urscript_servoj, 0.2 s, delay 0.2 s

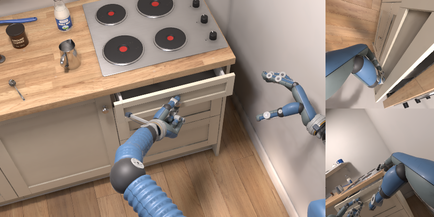R joints 119 2 -4 115 -25 87 68, 766 -166 938, 56 79 -26, 82 -46 35, 154, tips 26 -17 196, 37 167 199, 7 168 200, -22 168 194. L joints 98 26 37 69 46 -17 64, 945 155 793, 69 -72 3, 1 5 100, 13, tips 26 -47 197, 29 -98 198, 11 -72 101, -18 -69 90. Torso joints 167. Camera -229 520 2385, 59 -15 -80, -29 -96 -3
servoj([2.0839, 0.0389, -0.0689, 2.0022, -0.4304, 1.5223, 1.1859]) # right
rq_move(0) # right
set_thumb([0.026, -0.017, 0.196]) # right
set_index([0.037, 0.167, 0.199]) # right
set_middle([0.007, 0.168, 0.200]) # right
set_ring([-0.022, 0.168, 0.194]) # right
servoj([1.7143, 0.4589, 0.6478, 1.2118, 0.8038, -0.2981, 1.1255]) # left
rq_move(234) # left
set_thumb([0.026, -0.047, 0.197]) # left
set_index([0.029, -0.098, 0.198]) # left
set_middle([0.011, -0.072, 0.101]) # left
set_ring([-0.018, -0.069, 0.090]) # left
set_torso([0.167])

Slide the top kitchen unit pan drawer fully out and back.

servoj([2.0847, 0.0397, -0.0696, 2.0034, -0.4346, 1.5255, 1.1870]) # right
servoj([1.6171, 0.2215, 0.4522, 0.7416, 0.7888, -0.5273, 1.4234]) # left
rq_move(255) # left
set_thumb([0.031, -0.079, 0.187]) # left
set_index([0.033, -0.075, 0.189]) # left
